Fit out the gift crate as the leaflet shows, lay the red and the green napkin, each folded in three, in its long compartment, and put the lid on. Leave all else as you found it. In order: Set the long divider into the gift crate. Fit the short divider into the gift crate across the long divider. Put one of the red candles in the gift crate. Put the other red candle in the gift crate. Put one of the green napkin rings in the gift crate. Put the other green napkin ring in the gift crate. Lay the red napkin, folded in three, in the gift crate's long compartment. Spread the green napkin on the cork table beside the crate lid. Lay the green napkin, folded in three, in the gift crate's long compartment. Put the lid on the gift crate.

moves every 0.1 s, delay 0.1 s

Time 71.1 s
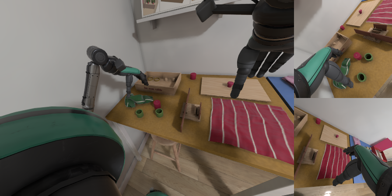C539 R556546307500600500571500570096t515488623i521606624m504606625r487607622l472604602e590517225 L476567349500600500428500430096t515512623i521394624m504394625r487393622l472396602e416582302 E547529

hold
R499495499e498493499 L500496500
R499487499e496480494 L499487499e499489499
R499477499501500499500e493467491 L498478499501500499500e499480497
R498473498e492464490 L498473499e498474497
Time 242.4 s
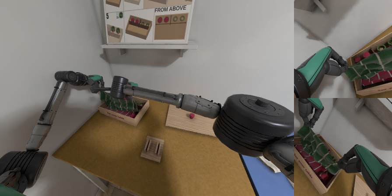C536 R472579361501595531502469595000t514540625i525545624m506549626r490543556l478542551e548542282 L426579386503595532467531411000t515463625i525456624m507452626r490457556l478458551e403582277 E514526

R507491513 L510492521
R506492512501500501500 L510493521
R506492512 L510494521
R506493511 L509496519
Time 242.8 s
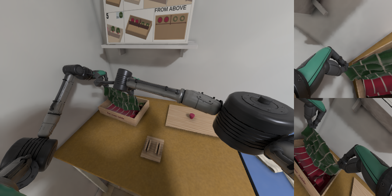C536 R475575366500595531502469595000t514540625i525545624m506549626r490543556l478542551e547541282 L430576395503595532467531411000t515463625i525456624m507452626r490457556l478458551e408577285 E514526

R504497507 L506502513
R502502503e500497500 L503508505
R499506499 L499512499
R498507496 L497512495
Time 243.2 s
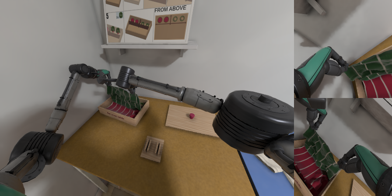C536 R476575369500595531502469595000t514540625i525545624m506549626r490543556l478542551e547540282 L433578400502595532467531411000t515463625i525456624m507452626r490457556l478458551e411575289 E514526

R497509492 L496512491
R497509491 L495511489
R496510490 L494510487
R495510490 L493511487
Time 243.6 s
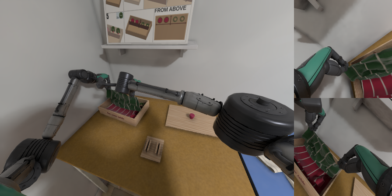C536 R475579366500595532502468595000t514540625i525545624m506549626r490543556l478542551e548541282 L431583396503595532467531411000t515463625i525456624m507452626r490457556l478458551e409579285 E514526

R495510490 L493511486
R495510490 L494512486
R496512490499500499500 L494512486
R496512491 L493512485
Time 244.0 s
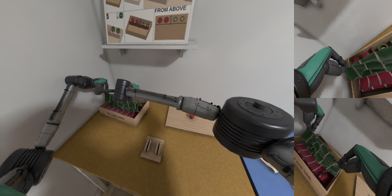C536 R473583362500595531502469595000t514540625i525545624m506549626r490543556l478542551e548544282 L428588391503595532467531411000t515463625i525456624m507452626r490457556l478458551e406583279 E514526

R496512491 L493511485
R496511491 L493512486
R496512491 L494512486
R496512491 L494512485
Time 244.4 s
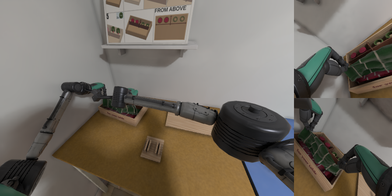C536 R471589358501595531502469595000t514540625i525545624m506549626r490543556l478542551e548546282 L425593385503595532467532411000t515463625i525456624m507452626r490457556l478458551e403586272 E514526

R496511492 L494511486
R497509492e500502500 L494510488
R498506495 L497506493
hold
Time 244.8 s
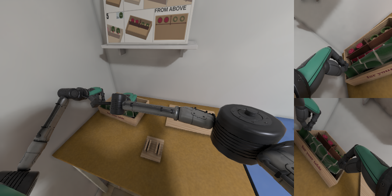C536 R470593355501595531502469595000t514540625i525545624m506549626r490543556l478542551e547548282 L423597379503595532467531411000t515463625i525456624m507452626r490457556l478458551e401588266 E514526

hold
hold
hold
R502507503 L500505501
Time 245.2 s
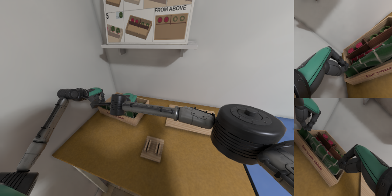C536 R470593354501595531502469595000t514540625i525545624m506549626r490543556l478542551e547548282 L423598379503595532467531411000t515463625i525456624m507452626r490457556l478458551e400589265 E514526

R504515507e499512498 L501511503
R506518512e499517497 L504515507
R507516515e498514497 L506513511
R509514518501500500500 L507512514
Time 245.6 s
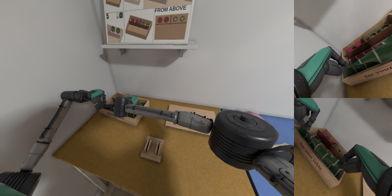C536 R471599358501595531502469595000t514540625i525545624m506549626r490543556l478542551e547552281 L424602381503595532467531411000t515463625i525456624m507452626r490457556l478458551e402589265 E514526

R509513518502500501500 L507511516
R508514517503500501500 L507513515502500500500
R507514515504500500500 L507513515504500499500
R507514514505500500500 L506513513506500498500
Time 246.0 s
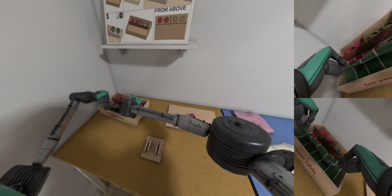C536 R475605366500594533502467594000t514540625i525545624m506549626r490543556l478542551e546556280 L427608387503594533467533411000t515463625i525456624m507452626r490457556l478458551e405590270 E514526

R506515513506500500500e497515495 L506513512506500498500
R506514512506500500500 L505513511506499498500
R506513510506500500500 L505511511505499498500
R504507506 L503507506503500499500
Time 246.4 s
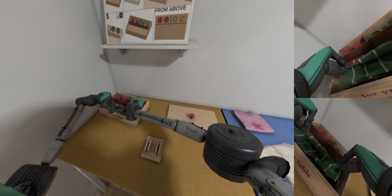C536 R477611371501592540502460592000t514540625i525545624m506549626r490543556l478542551e544561279 L429613393506591541469540414000t515463625i525456624m507452626r490457556l478458551e409592271 E514526

R501503502
R500499500
hold
L500499500
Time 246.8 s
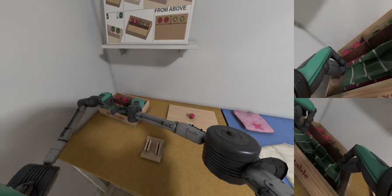C536 R478613372501591542502458591000t514540625i525545624m506549626r490543556l478542551e544562278 L430614394506590542469542415000t515463625i525456624m507452626r490457556l478458551e411592271 E514526

hold
R501500501 L501500502
R503500504499500500500 L502500505499500500500
R504500506498500500500 L502500508498500501500
R504500506498500500500 L502500509498500501500
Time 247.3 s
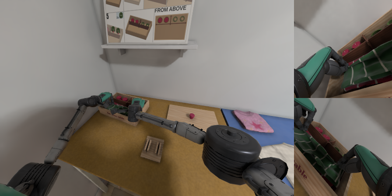C536 R479613373501591542502458591000t514540625i525545624m506549626r490543556l478542551e544562278 L430614395506591542469542415000t515463625i525456624m507452626r490457556l478458551e411592272 E514526

R504500504498500500500 L502500507
R502500502 L501500503499500500500
hold
hold
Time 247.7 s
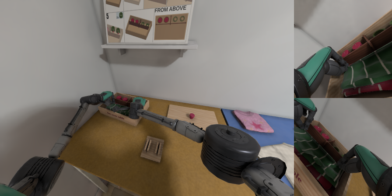C536 R480613375501592539502461592000t514540625i525545624m506549626r490543556l478542551e543561278 L431615398506592540468539414000t515463625i525456624m507452626r490457556l478458551e413590276 E514526

Rt503522491i496495497m499489494
Rt502515495i497498499m499492497
Rt501513496i498499500m498494497r500500501 Lt503473489i496507497m498511494r500500501l501501501
Rt501504497i501509502m498501498r500500503l500500502 Lt502485494i498498500m499501497r500501502l500500502
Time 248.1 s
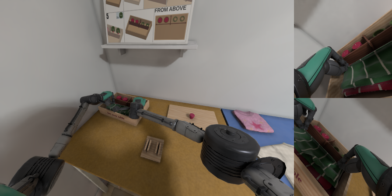C536 R480613375501592539502461592000t515540625i524545624m508549626r490543556l478542551e543561278 L431615398505592539468539414000t515463625i525456624m507452626r490457556l478458551e413590276 E514526

Rt501495499i501513502m500510499r500498508l501497505 Lt501500498i500487502m500489499r500502505l501503505
Rt500492499i500513501m500512499r500499506l501498507 Lt501506499i499483502m501486500r500502508l501502504
Rt499490500i500512500m500512500 Lt500508500i499485501m500486501l500501503
Rt499494500i499505499m500510501r500500502l500500503 Li499490500m500489501r500501505l500500502
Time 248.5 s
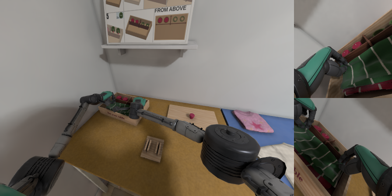C536 R480613375501592539502461592005t516537624i524557626m506556624r490541562l479539556e543561278 L431615398505592539468539414002t515462624i524446626m506445624r490459561l479460555e413590276 E514526

Rt500498500r500500502l500500502 Li500497499m500492500r500500502
Rm500504501 Lr500500502l500500502
Rr500500502 Li500501500r500500501
R499500498501500500500r500499501 L500500499m500500501
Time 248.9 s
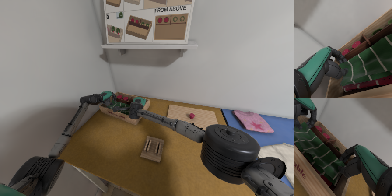C536 R480613375501592539502461592018t515531624i523562625m506565625r490541565l478539559e543561278 L431614398505592540468539414018t515469624i524437625m506434625r490460566l478460557e413590276 E514526

R499499497m500500501 L499499498501500500500t500499500m500501501l501500501
R499499497501500500500m500497500 L499499497m500502501
R499496497501500500500 L499495497501500500500m500504500
R499490497502500500500m500497499 L499490497502500499500l500501501
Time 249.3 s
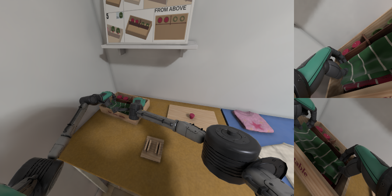C536 R480613374501592540502460591018t515531624i523562625m506565626r490540566l478539560e544562278 L431614397505591540468540414018t515469624i523437626m506434626r490460566l478460559e412591275 E514526

R500481498499500500500 L499480497500500500500
R500472499494500500500m500499500 L500469498495500502500
R506467494492500500500 L499462495492500503500
R518468485493500500500e530484505 L497464487493500502500l501500500
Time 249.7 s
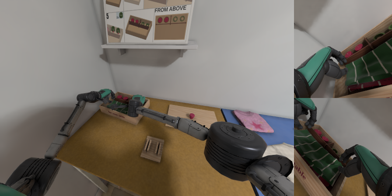C536 R479606373501592538502462592016t515531624i523562625m506563625r490540566l478539560e545559279 L430607396505592539468538413016t515468624i523438626m506437626r490460566l478461559e411589276 E514526

R531473477495500500500e546488503 L496471479495500502500
R537477472e552493498 L495476475
R534483474e546497494 L495482477
R526488480e534497494 L496487483e494502490
